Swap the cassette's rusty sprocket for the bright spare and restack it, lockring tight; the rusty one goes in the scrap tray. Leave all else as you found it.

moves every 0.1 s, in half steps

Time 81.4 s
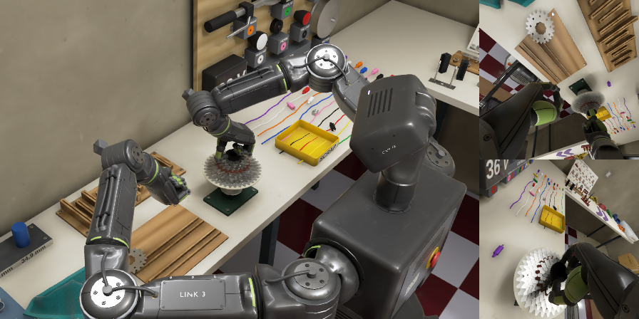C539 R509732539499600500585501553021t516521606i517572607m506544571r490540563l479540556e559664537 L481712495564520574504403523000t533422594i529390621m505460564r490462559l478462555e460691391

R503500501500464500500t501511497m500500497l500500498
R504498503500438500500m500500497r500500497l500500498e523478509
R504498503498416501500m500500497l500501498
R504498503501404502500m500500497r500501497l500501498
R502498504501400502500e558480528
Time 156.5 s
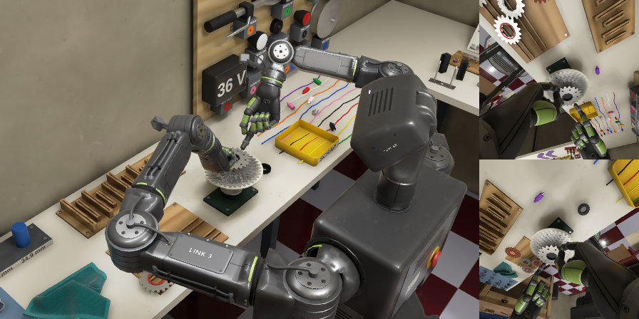C539 R514716546448521417522597511000t533578595i529612621m505541564r490537559l478537554e608685561 L505717530555522580501403525000t533422594i529391622m505460564r490462559l478462555e464690424

Ri499495502
Ri499495502 Li499505502
hold
R499502494 L500500500
R499506494 L499506498
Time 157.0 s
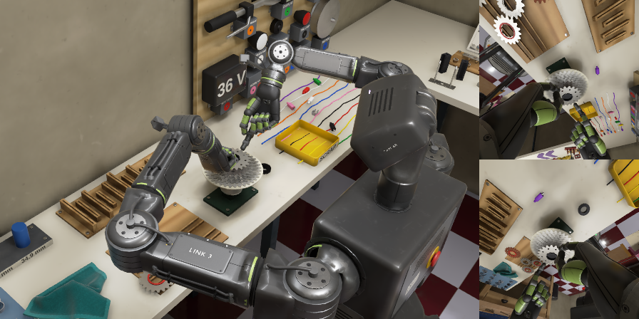C539 R514716546448521417522597511000t533578595i529612621m505541564r490537559l478537554e608686561 L505718530555522581501403525000t533422594i529391622m505460564r490462559l478462555e464690424

R499508494 L499508498
R499508494 L499508498i500505501
R499508494 L500506500i500504501
R501508493i499494502 L500506500
R502504495 L500504500
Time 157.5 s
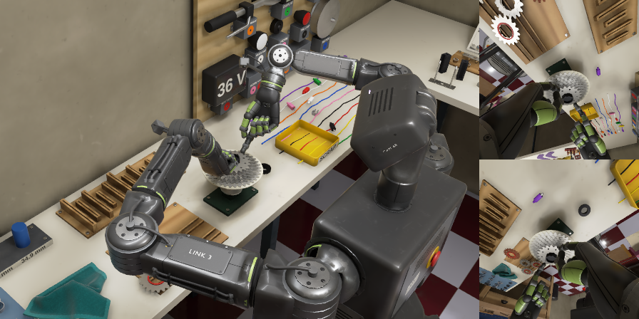C539 R514719546448521417522597511000t533578595i529612621m505541564r490537559l478537554e608687561 L505720530555522581501403525000t533422594i529391621m505460564r490462559l478462555e464691424

R504502498i499493502 L503500501
R504500500i499493502 L502498499
R504500500i499493501 L500498496i499505502
R504498500 L497498495
R505498502 L496498493
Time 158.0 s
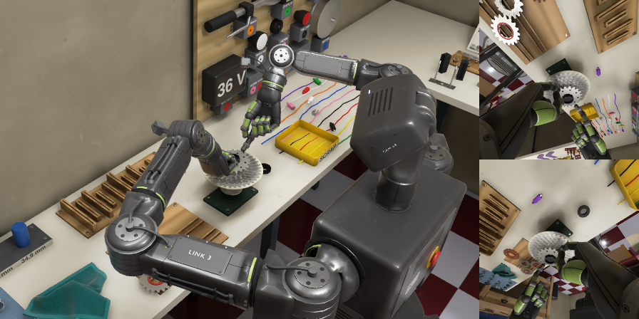C539 R515719547448520417522597510000t533578595i529604622m505541564r490537559l478537554e608687561 L505720529555521581501403525000t533422594i529391622m505460564r490462559l478462555e464692423

R505496502i499496501 L496496493
R503492501i499500500 L496492493i499502501
R502488499i500504499 L497490495
R498488496i501505499 L498488496
R498492496i501504499
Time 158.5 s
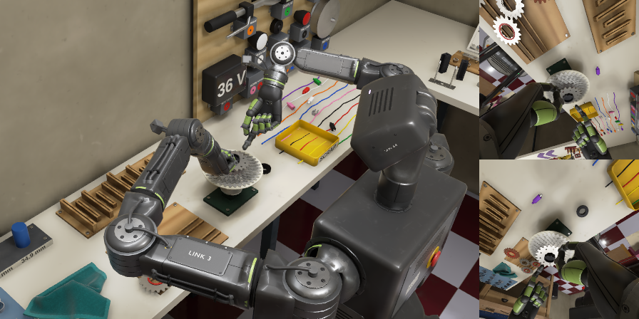C539 R516718548448520417522597510000t533578595i528607622m505541564r490537559l478537554e609687561 L505718529555521581501403524000t533422594i528394623m505460564r490462559l478462555e463691422

Ri501503500 L499496498
R501496497i500503500 Li500498499
L501498497i501497498
Li501497499
hold
R500498496 L498498496i500499500
